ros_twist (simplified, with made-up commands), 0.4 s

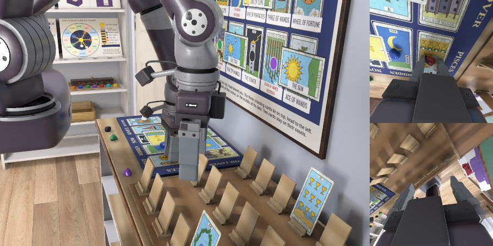R 324 -366 211, -1 0 -100, -49 -87 0, 94. L 417 34 34, -8 1 -100, -2 -100 -1, 33. Base. Camera 109 -901 481, 33 88 -34, 94 -34 2

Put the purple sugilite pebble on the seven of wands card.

right_twist: {linear: {x: 0.000, y: 0.000, z: 0.000}, angular: {x: 0.00, y: 0.00, z: 0.00}}
right_gripper: {position: 0.094}
left_twist: {linear: {x: -0.005, y: 0.001, z: 0.014}, angular: {x: 0.00, y: 0.00, z: 0.00}}
left_gripper: {position: 0.033}
cmd_vel: {linear: {x: 0.000, y: 0.000}, angular: {z: 0.000}}
